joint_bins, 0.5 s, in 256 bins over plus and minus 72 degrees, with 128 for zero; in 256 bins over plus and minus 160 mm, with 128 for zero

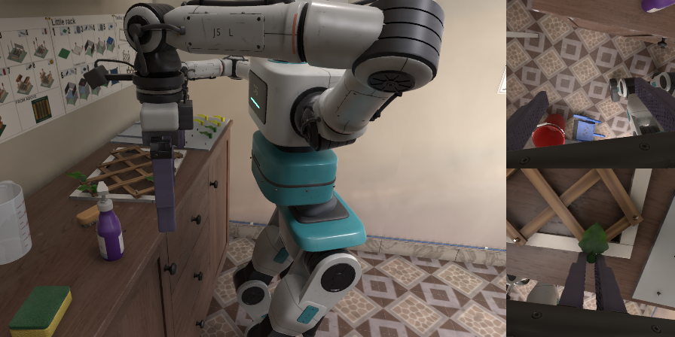R joints 65 83 -63 126 -91 94 56, 337 -357 66, 0 0 -100, -23 -97 0, 13. L joints -11 124 26 112 125 -88 33, 364 346 238, 0 0 -100, 0 -100 0, 128. Torso joints 338. Base. Camera 339 860 529, -20 -89 -42, -98 20 4

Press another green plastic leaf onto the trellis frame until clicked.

122 128 124 127 122 121 128 0 128 128 128 128 128 128 128 255 128 128 128 128
